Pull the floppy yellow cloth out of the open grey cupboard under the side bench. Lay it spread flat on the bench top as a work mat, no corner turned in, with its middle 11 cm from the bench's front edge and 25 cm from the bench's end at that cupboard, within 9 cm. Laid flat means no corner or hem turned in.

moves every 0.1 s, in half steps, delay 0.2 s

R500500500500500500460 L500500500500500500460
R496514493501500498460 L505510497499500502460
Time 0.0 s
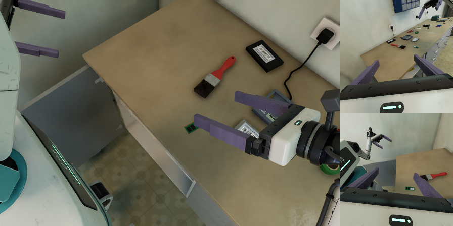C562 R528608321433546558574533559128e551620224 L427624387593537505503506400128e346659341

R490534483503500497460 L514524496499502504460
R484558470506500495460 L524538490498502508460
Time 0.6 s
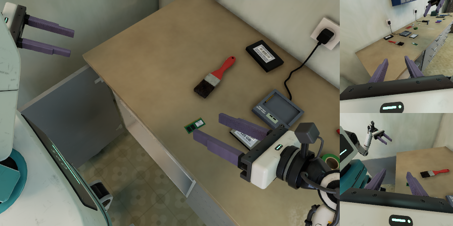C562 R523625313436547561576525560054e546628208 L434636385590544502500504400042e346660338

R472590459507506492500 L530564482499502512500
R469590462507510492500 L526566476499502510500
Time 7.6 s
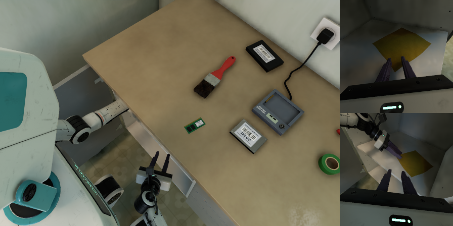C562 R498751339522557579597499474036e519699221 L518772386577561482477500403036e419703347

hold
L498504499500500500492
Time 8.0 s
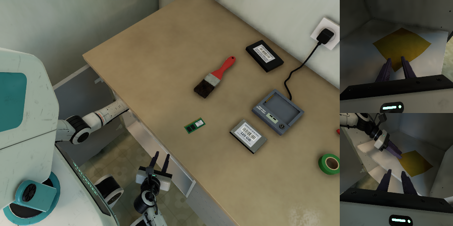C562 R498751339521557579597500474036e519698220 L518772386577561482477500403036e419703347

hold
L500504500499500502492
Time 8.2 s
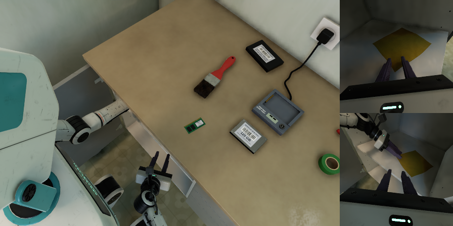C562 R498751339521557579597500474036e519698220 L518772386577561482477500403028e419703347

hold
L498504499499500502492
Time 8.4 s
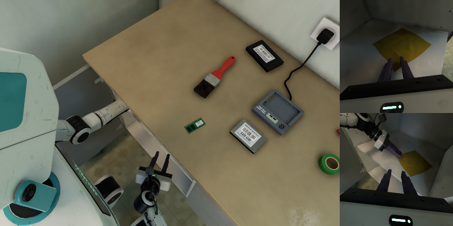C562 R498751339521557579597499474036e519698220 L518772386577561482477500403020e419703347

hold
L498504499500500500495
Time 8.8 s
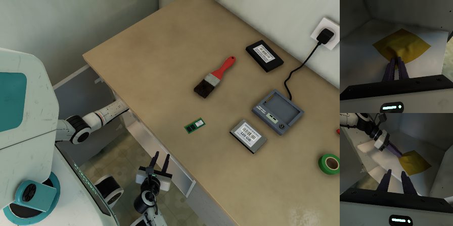C562 R498751339521557579597499474036e519698220 L518772387577561482477500403005e419703347

hold
R503502503 L496502499
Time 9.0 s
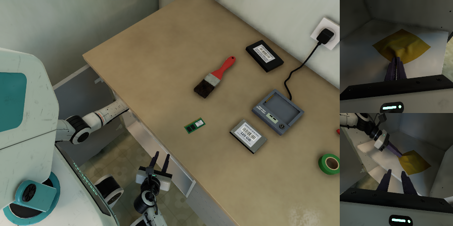C562 R498751339521557579597499474036e519698220 L518772387577561482477500403002e419703347

R513508514499502502500 L482498503500496500500
R523516528498506501500 L469492508500490500500
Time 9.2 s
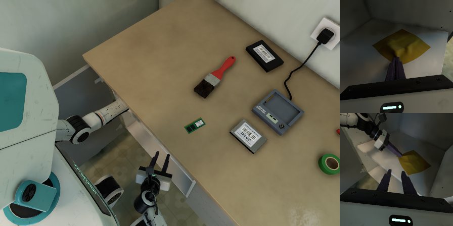C562 R499751339521557579597499474036e519698220 L517772386577561482477500403002e418703347

R531522538498508499500 L460490509499486502500
R533524543498508499500 L455492510499484502500e459522463
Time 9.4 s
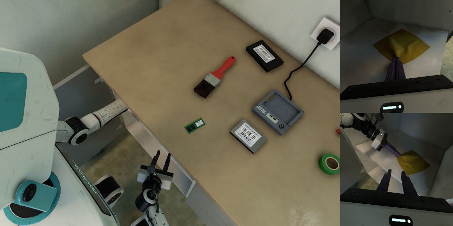C562 R501753342523558578596500472036e519699223 L514771387577562485481500402002e414705345

R535526544498508501500 L454498509500484500500
R534526541498508501500 L455500510500484500500
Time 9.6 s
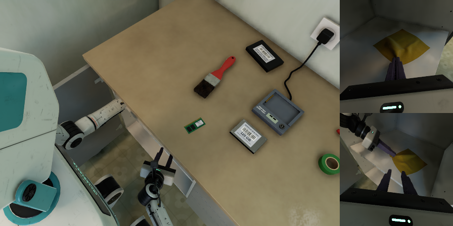C562 R505756346525558577595499469036e518700228 L509770388577562490487500401002e410708341

R530520534499508502500 L462500510501486502500
R520516525499506502500 L471500506499490502500
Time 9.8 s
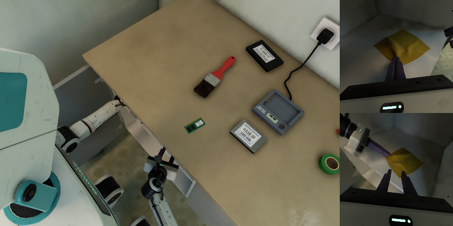C562 R509758351527559576594500466036e517700232 L504770390578562494493500400002e405709337

R511510513 L487500502500494500500
L496500501
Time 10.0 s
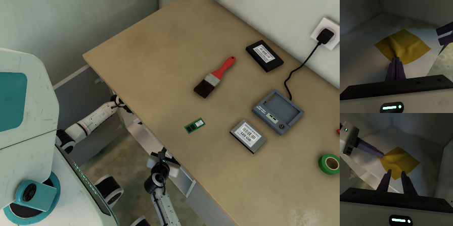C562 R511760354529560575593500464036e516700235 L501770390577563497497500400002e402710335

L500500500
hold
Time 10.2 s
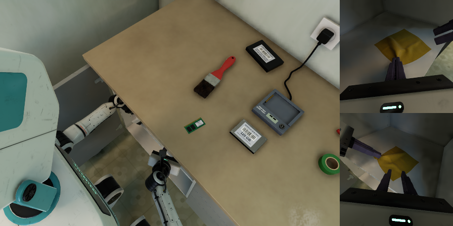C562 R512761355529560575593500464036e516700236 L500770390578563498498500400002e402710335

hold
hold
R501516519500502500500
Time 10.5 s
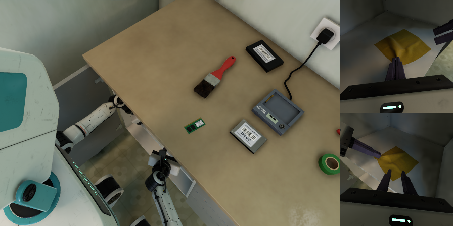C562 R512761354529560575593500464036e516700236 L500770390578563498498500400002e402710335

R502534536
R502538536500502500500
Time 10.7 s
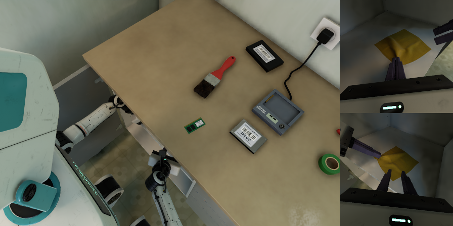C562 R512763357529560575593500463036e515701237 L500770390578563498498500400002e402710335

R503536526 L502500499
R502534515 L503500497
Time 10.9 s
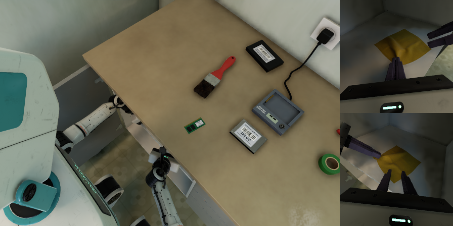C562 R512766360530560575593500463036e512701242 L500770390578563498498500400002e402710335

R502532507 L502500494
R501520502 L501500496
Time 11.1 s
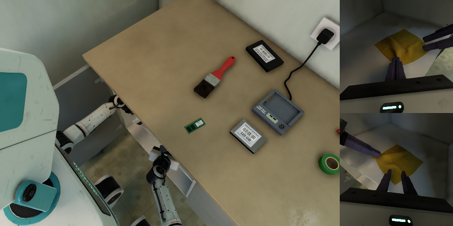C562 R512770362530560575593500463036e510702244 L501770390578563498498500400002e402710335

hold
hold
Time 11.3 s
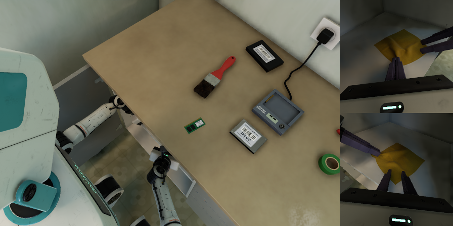C562 R512772363530559575593500463037e509702245 L501770390578563498498500400002e402710334

R499506496
R499506496498502499492
hold
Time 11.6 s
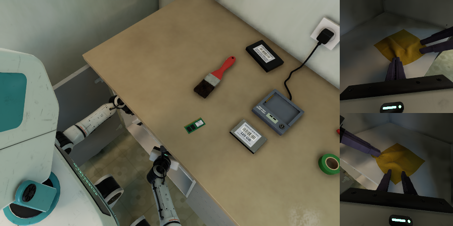C562 R512772363530559575593500463036e509702245 L501770390578563498498500400002e402710334

hold
R501506498498500501492
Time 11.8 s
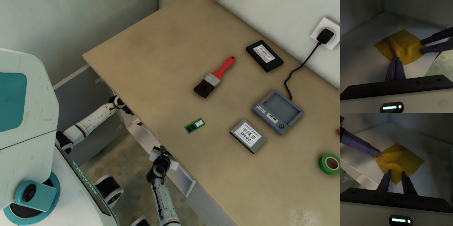C562 R512772363531559575593500462029e509703245 L501770390578563498498500400002e402710334

hold
R501506496498500499492
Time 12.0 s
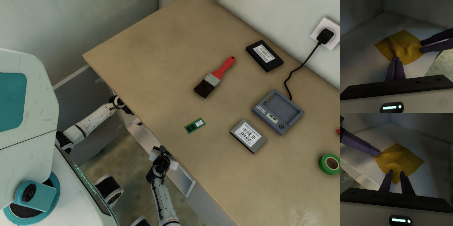C562 R512772363530559575593500462021e509703245 L501770390578563498498500400002e402710334

hold
R501506496498500499495
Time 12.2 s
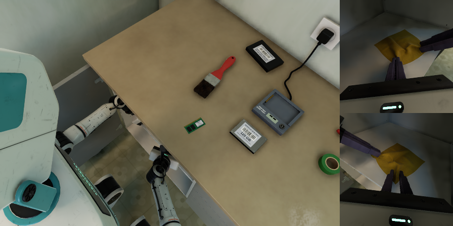C562 R512772363530559575593500462013e509703245 L501770390578563498498500400002e402710334

hold
R501506496498500501497
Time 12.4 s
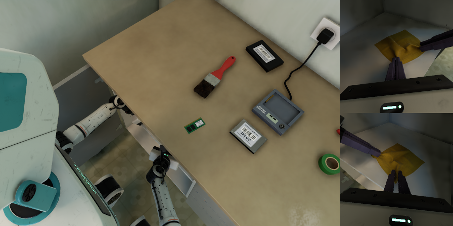C562 R512772363530559575593500462006e509703245 L501770389578563498498500400002e402710334

hold
hold
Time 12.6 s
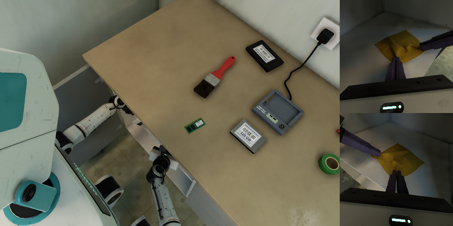C562 R512772363530559575593500462002e509702246 L501770389578563498498500400002e402710334

R500504494 L496498499
R490492485500496500497 L483488487
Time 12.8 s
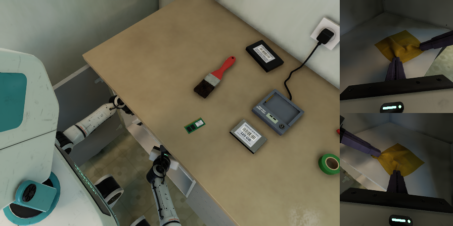C562 R512772363530559575593500462002e509702246 L501770389578563498498500400002e402710334

R478476475500490500500 L466476474501498498500
R467458470501484498500 L451464461e449508446
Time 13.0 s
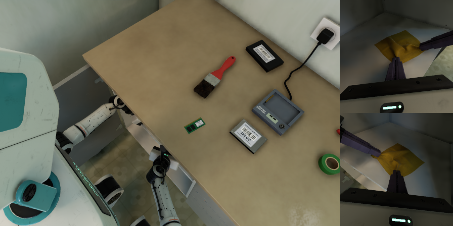C562 R511771361528559575594500465002e510702244 L498769387578563498498500400002e400711333

R460452466501482498500 L441458452499496496500
R457448461500480500500 L438454449
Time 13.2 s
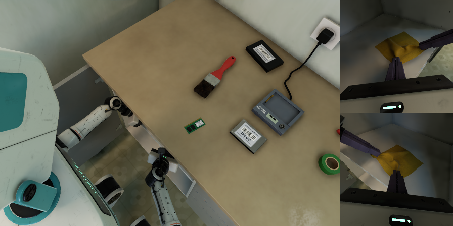C562 R507766357524559577596500471002e513701240 L492764383578562500499500400002e394712327

R456446458500480500500 L438452447499498496500
R455446456502484501500 L441450445e438488440
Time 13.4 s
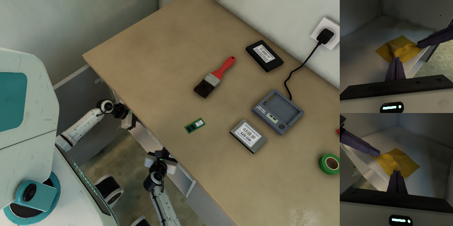C562 R503761354520559578597500476002e517700235 L487760379579561500500500400002e387712320

R451448453502486501500 L441450443499500496500e443484440
R450448450500486500500 L441450443501502496500e443480444
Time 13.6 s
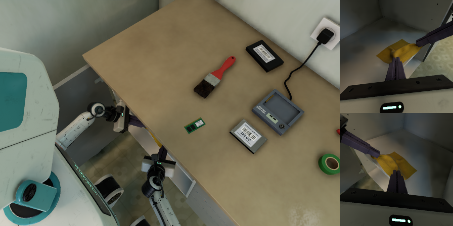C562 R498755349515559580598500482002e521698230 L480755373580560501501500400002e380711313

R449450448500488500500 L443450444e445474447
R450450448500490500500 L447450445499504498500e448470450
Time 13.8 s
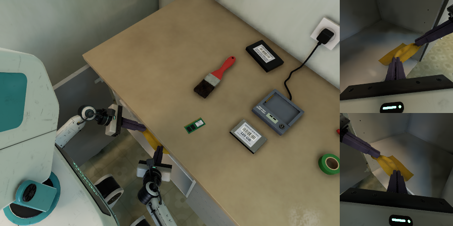C562 R492749344510559580599500487002e523696226 L474749367580559501501500400002e373708307

R454456451500490500500 L452454449
R465466463 L462466460499502498500
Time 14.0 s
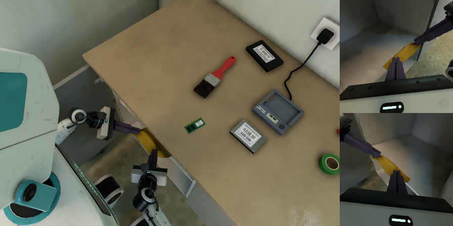C562 R487744338507558581600500491002e524695222 L468744361581559500499500400002e368705301

R476478474500496500500 L474478474501502498500
R489488488 L489488488
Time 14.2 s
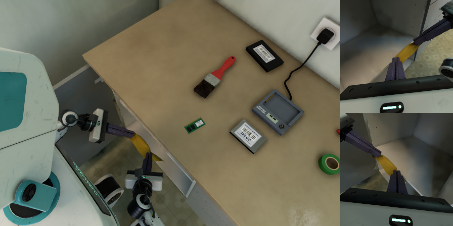C562 R482739333505558581600500494002e525694220 L463739355581558499499500400002e363702297

hold
hold
